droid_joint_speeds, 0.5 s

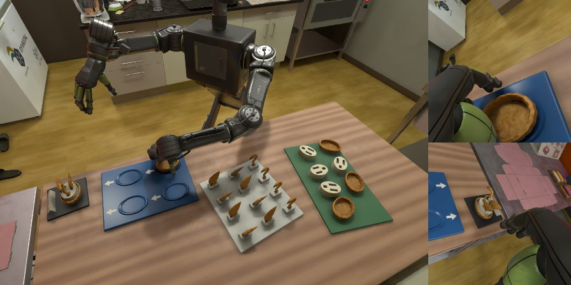R joints 89 38 -56 97 -118 101 -132, 548 -184 251, 0 0 -100, 100 0 0, 96, tips 15 -12 123, 21 106 124, 4 106 125, -13 107 122, -28 104 102. L joints 75 14 -66 54 103 -91 -81, 534 42 32, 0 -1 -100, 47 88 0, 96, tips 15 10 124, 24 -101 126, 6 -103 125, -10 -40 65, -21 -39 59. Torso joints 370. Base. Camera 930 448 728, -61 -31 -73, -47 88 2

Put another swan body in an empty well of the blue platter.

[0.00, 0.00, 0.00, 0.00, 0.00, 0.00, 0.00, 0.00, 0.000, 0.000, 0.000, 0.000, 0.000, 0.000, 0.000, 0.000, 0.000, 0.000, 0.000, 0.000, 0.000, 0.000, 0.000, 0.03, 0.29, 0.11, 0.47, 0.07, -0.08, 0.31, 0.00, 0.000, 0.000, 0.000, 0.000, 0.000, 0.000, 0.000, 0.000, 0.000, 0.000, 0.000, 0.000, 0.000, 0.000, 0.000, 0.000, 0.000, 0.000, 0.000]
